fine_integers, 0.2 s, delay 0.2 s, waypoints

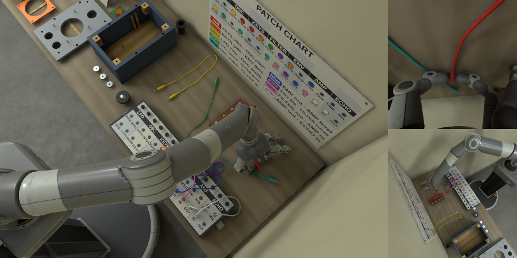R 644 -412 6, -4 -40 -92, 96 -26 7, 16, tips 0 -20 157, 30 124 157, 0 19 160, -30 125 157. Base. Camera 311 -425 1184, 23 22 -95, 66 -75 -2
64390,-41179,621,22472,16880,-3954,1571,0,-2048,15704,3034,12439,15670,0,1853,15971,-3034,12487,15667,0,0,0

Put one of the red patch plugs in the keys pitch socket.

64515,-41168,422,22469,16864,-3929,271,0,-1428,15728,3034,12443,15665,0,1025,15978,-3034,12480,15675,0,0,-3
